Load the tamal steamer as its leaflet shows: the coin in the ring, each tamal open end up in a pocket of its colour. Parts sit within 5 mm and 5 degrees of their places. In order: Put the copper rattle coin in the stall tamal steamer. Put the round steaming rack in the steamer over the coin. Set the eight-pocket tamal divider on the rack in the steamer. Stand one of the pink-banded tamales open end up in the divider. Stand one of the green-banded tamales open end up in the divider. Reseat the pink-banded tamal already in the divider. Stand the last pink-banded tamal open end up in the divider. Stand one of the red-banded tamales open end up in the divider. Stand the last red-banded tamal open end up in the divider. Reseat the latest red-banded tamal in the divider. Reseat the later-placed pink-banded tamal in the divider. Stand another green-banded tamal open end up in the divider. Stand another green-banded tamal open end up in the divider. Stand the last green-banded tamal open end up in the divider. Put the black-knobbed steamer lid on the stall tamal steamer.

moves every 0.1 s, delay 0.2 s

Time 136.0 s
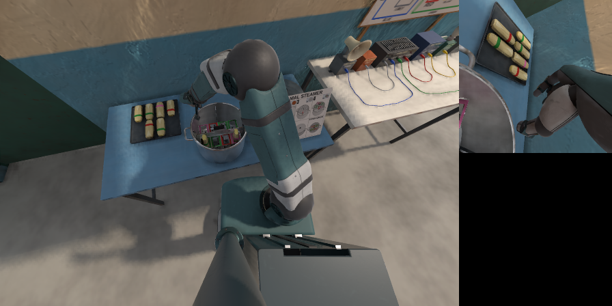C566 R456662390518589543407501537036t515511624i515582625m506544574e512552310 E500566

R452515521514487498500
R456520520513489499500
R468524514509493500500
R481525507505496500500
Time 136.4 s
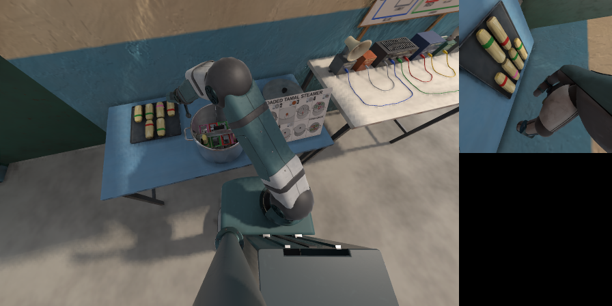C566 R435665401510577563401501515036t515511624i515582625m506544574e502564316 E500566

R492516502503498501500
hold
hold
hold
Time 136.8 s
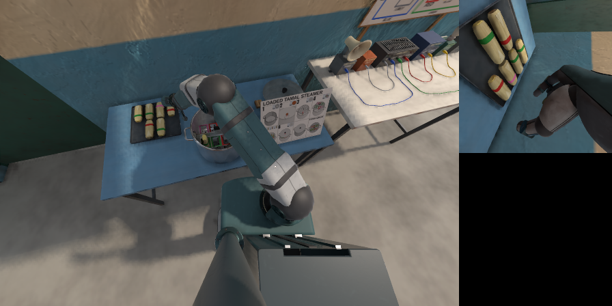C566 R425674405506571570400501508036t515511624i515582625m506544574e496576319 E500566

hold
B507500505
B519500512
B533501521
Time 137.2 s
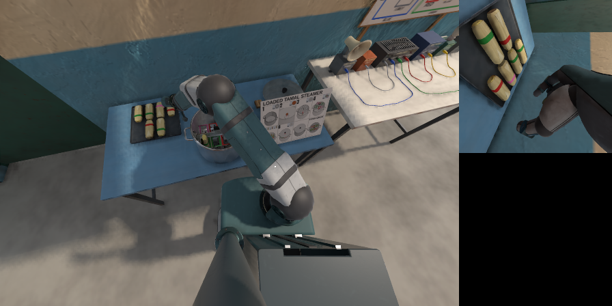C566 R425674405505571571400500508036t515511624i515582625m506544574e496576320 E500566

B544501529
R499501501 B554502535
B561502539
R499501500 B564503541
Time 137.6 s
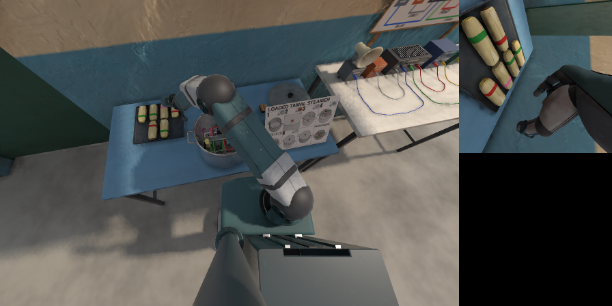C566 R425674405505571571400500508036t515511624i515582625m506544574e496576320 E500566

B564503541
B562502539
B556502534
B547502530
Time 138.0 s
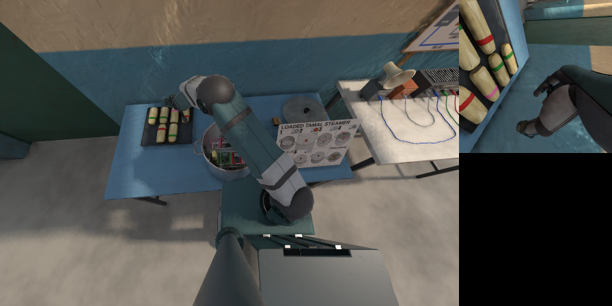C566 R424674405505571571400500508036t515511624i515582625m506544574e495576319 E500566

R500499499 B535501523
B522501512
R502499500
hold
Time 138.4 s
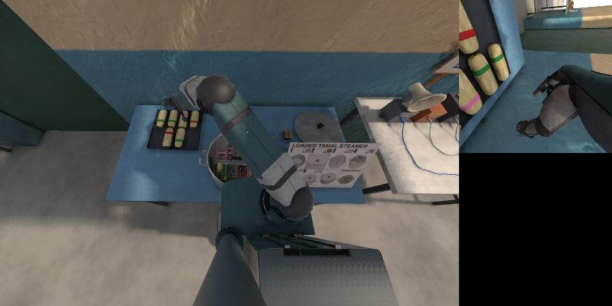C566 R425674404505571570400500508036t515511624i515582625m506544574e496576319 E500566

hold
R500499499
hold
hold
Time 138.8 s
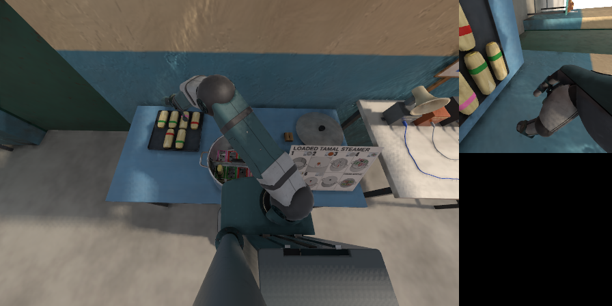C566 R425674405505571571400500508036t515511624i515582625m506544574e496576320 E500566

hold
R500513500 B500500500
R500529500
R500542501
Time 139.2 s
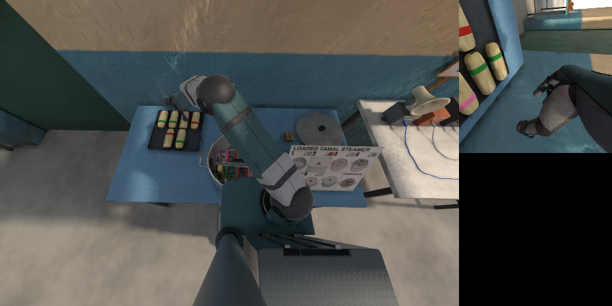C566 R425674405505571571400500508036t515511624i515582625m506544574e496576320 E500566

R500547501
R500549502
R500547503500500500500
R501543508500501500500
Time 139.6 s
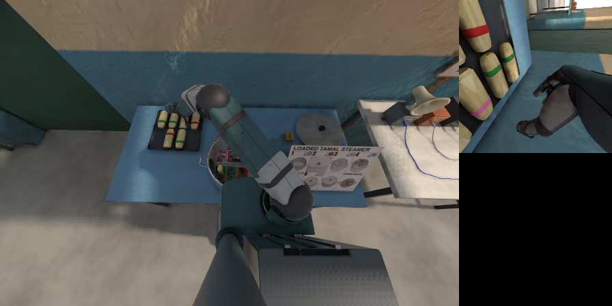C566 R425689405506571570400500508036t515511624i515582625m506544574e493586323 E500566

R502537512
R502529514500502500500
R502524515
R501519513501501501500
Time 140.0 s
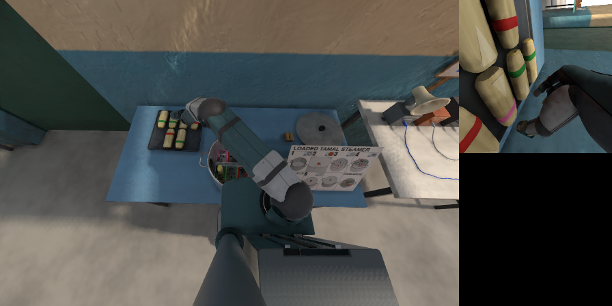C566 R425708409507571570400500509036t515511624i515582625m506544574e491603327 E500566

R501516511501501501500
R501514511500501500500
R501513510500501500500
R501508506
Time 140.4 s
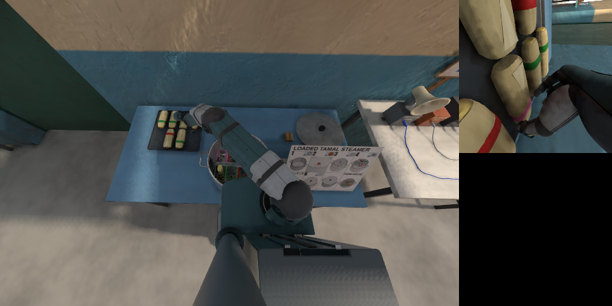C566 R426716414508571570401500511036t515511624i515582625m506544574e492615329 E500566

hold
hold
hold
Rt500506500i500495500
